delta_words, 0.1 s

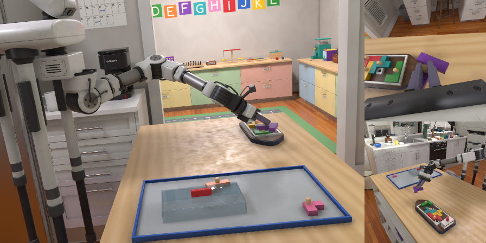R 295 405 1391, 78 58 22, 28 -1 -96, 12. Base. Camera 525, -2 26 97, 100 9 0

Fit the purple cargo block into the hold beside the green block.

R right 14 down 3 away 55 ccw 10 close 12 B500500500
